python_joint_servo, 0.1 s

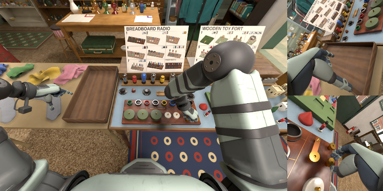R joints 124 -5 18 108 50 -35 110, 398 -247 816, 0 -1 -100, -44 -90 1, 18, tips 4 30 101, 20 60 106, 5 61 105, -9 35 52. L joints 150 11 -58 116 -62 -18 -54, 401 387 976, 0 0 -100, -86 50 -1, 61, tips 12 11 103, 13 -89 104, 5 -36 62, -9 -34 55. Torso joints 671. Base. Camera 123 3 1398, 60 1 -80, 2 -100 0
right.servo_j([2.160, -0.084, 0.320, 1.883, 0.870, -0.607, 1.922])
right.gripper.move(0.018)
right.move_thumb(0.004, 0.030, 0.101)
right.move_index(0.020, 0.060, 0.106)
right.move_middle(0.005, 0.061, 0.105)
right.move_ring(-0.009, 0.035, 0.052)
left.servo_j([2.619, 0.192, -1.019, 2.029, -1.082, -0.319, -0.949])
left.gripper.move(0.061)
left.move_thumb(0.012, 0.011, 0.103)
left.move_index(0.013, -0.089, 0.104)
left.move_middle(0.005, -0.036, 0.062)
left.move_ring(-0.009, -0.034, 0.055)
torso.move(0.671)
base.move(0.000, 0.000, 0.000)

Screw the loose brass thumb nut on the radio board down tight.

right.servo_j([2.188, -0.050, 0.325, 1.907, 0.869, -0.622, 1.945])
right.gripper.move(0.043)
right.move_thumb(0.014, 0.009, 0.104)
right.move_index(0.020, 0.064, 0.106)
right.move_middle(0.005, 0.064, 0.105)
right.move_ring(-0.009, 0.034, 0.055)
left.servo_j([2.622, 0.191, -1.023, 2.033, -1.084, -0.321, -0.952])
left.move_index(0.013, -0.090, 0.104)
